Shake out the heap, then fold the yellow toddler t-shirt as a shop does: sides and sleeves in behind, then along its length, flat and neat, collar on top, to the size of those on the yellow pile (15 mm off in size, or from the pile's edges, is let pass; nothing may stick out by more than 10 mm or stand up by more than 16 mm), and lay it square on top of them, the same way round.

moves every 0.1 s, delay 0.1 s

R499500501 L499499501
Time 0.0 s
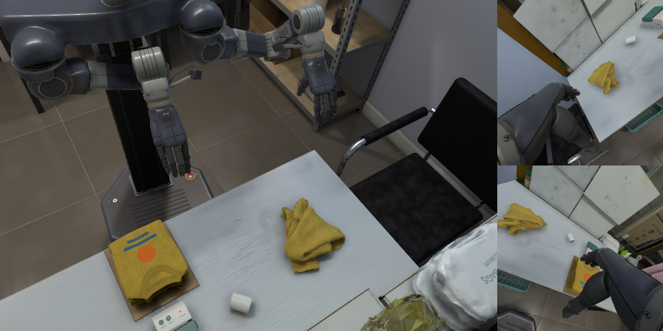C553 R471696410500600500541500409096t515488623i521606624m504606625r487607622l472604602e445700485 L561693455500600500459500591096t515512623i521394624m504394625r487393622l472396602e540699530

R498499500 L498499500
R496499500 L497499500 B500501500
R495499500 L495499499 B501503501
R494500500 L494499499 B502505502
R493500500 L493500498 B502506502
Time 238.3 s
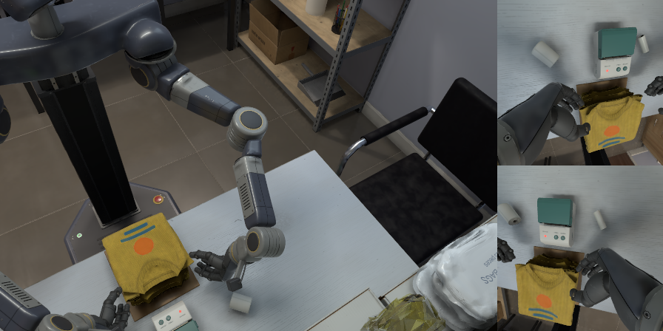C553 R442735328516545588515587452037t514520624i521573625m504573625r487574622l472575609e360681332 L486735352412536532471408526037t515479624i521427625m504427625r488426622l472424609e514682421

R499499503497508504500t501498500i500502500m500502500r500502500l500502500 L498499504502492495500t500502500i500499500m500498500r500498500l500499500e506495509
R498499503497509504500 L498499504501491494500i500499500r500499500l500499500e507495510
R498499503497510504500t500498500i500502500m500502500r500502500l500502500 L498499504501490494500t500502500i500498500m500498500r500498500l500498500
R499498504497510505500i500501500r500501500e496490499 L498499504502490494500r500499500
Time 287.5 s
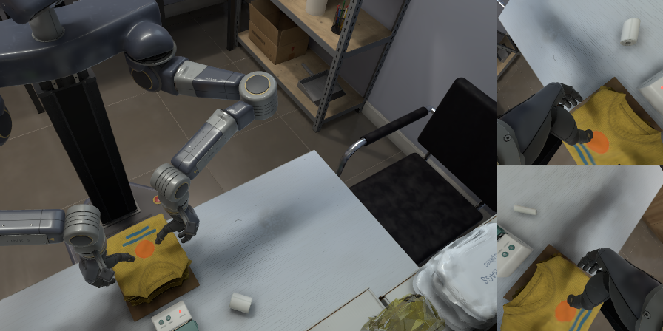C553 R437737348547582532432557454061t515509624i521585626m504585625r487586622l472588609e358664331 L468737369449582473428443461062t515492624i521414626m504415625r487414622l472412609e520661430

R496499499 L504499504
R497499500 L502499502
hold
hold
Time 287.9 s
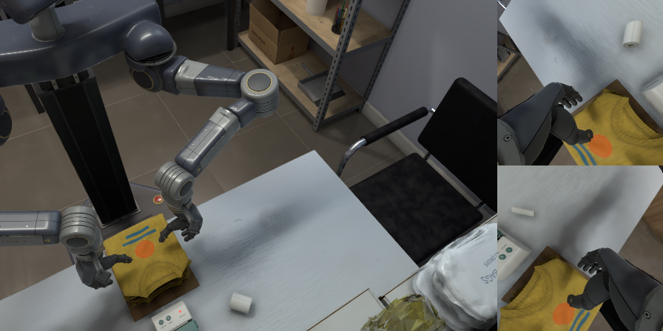C553 R436737347547582532432557454061t515509624i521585626m504585625r487586622l472588609e356664331 L470737370449582473428443461062t515492624i521414626m504415625r487414622l472412609e521661433

hold
R502500497 L502500498
R504500493 L505500494
R505500491 L506500491
R506500489 L507500489
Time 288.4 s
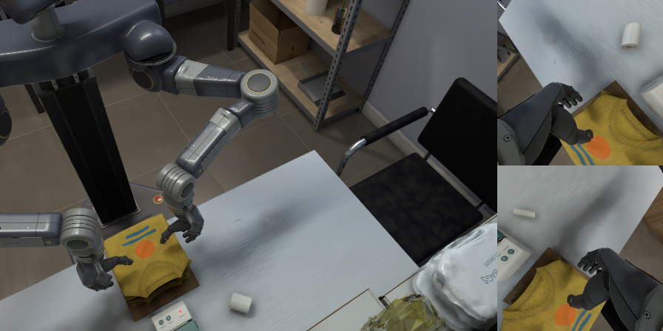C553 R437737345547582532432557454061t515509624i521585626m504585625r487586622l472588609e357664331 L471737369449582473428443461062t515492624i521414626m504415625r487414622l472412609e521662432

R507500487 L509500487
R507500486 L509501487499500500500
R507500487 L509501488e497500494
R506500488e507499500 L508500488
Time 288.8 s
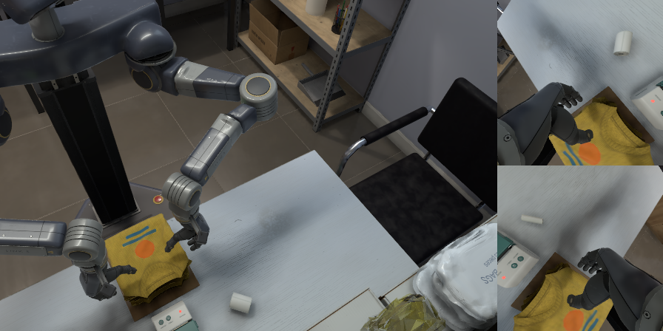C553 R440737339547582532432557454061t515509624i521585626m504585625r487586622l472588609e359665331 L475738363449582473428442461062t515492624i521414626m504415625r487414622l472412609e520663431

R505500490500499499500 L507499490
R504500492 L505499493
R504499498500500500500 L500500495
R505499503 L495500496
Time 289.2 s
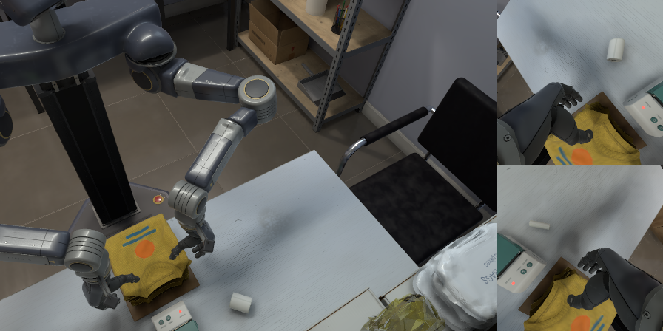C553 R443738334548582533433558453061t515509624i521585626m504585625r487586622l472588609e361665331 L478738358449582473428442461062t515492624i521414626m504415625r487414622l472412609e520663429

R505500504 L493499497
R504500503 L494499498
R504499503 L494500498
R504499504 L493500497
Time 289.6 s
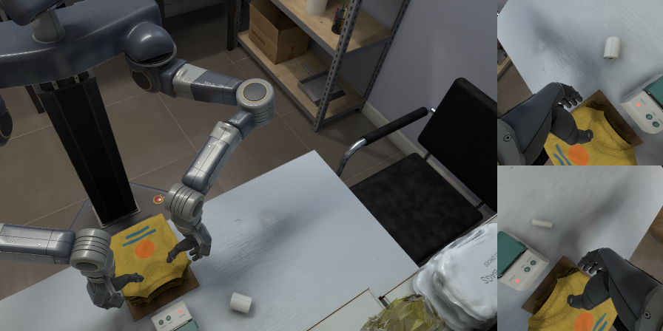C553 R445738335547582533433557453061t515509624i521585626m504585625r487586622l472588609e363666331 L476738357449582473428442461062t515492624i521414626m504415625r487414622l472412609e518664426

R504499504 L493499496
R504498504 L493498497
R504498504 L493498498
R503498503 L494498498
